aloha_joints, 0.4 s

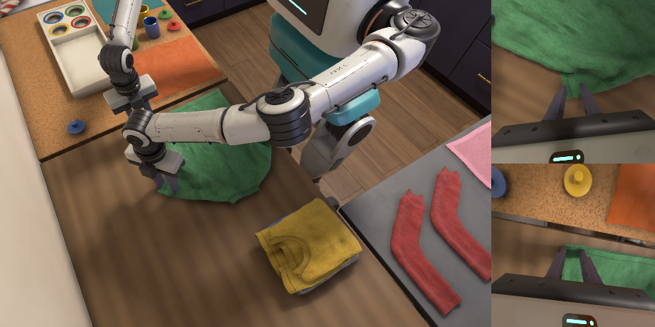R joints 92 23 -114 74 99 -68 -43, 542 -151 15, 0 0 -100, -100 -3 0, 34. L joints 89 7 -113 55 -77 71 -96, 571 70 15, 0 0 -100, -62 79 0, 35. Torso joints 355. Base. Camera 602 531 808, -27 -44 -86, -85 53 -1
[1.559, 0.126, -1.975, 0.966, -1.341, 1.232, -1.672, 0.27, 1.604, 0.408, -1.989, 1.289, 1.720, -1.193, -0.758, 0.26, 0.355, 0.000, 0.000, 0.000]

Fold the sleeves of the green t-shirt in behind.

[1.556, 0.124, -1.976, 0.963, -1.342, 1.230, -1.674, 0.24, 1.601, 0.407, -1.990, 1.290, 1.718, -1.189, -0.756, 0.22, 0.355, 0.000, 0.000, 0.000]
